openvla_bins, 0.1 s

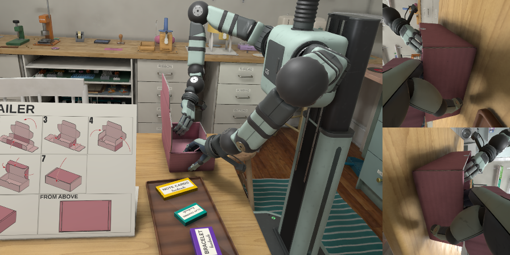R -47 13 1167, -57 81 10, 28 31 -91, 25, tips 12 21 104, 18 59 105, 3 59 105, -11 59 102. L -3 113 973, -63 69 35, 11 52 -84, 26, tips 13 -20 104, 17 -58 105, 4 -59 105, -10 -59 102. Base. Camera 1271, 6 -91 -41

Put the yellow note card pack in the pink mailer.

128 124 126 128 128 128 83 128 128 128 128 128 128 128 128 128 128 128 128 128 124 126 128 128 128 82 128 128 128 128 128 128 128 128 128 128 128 128 128 128 128
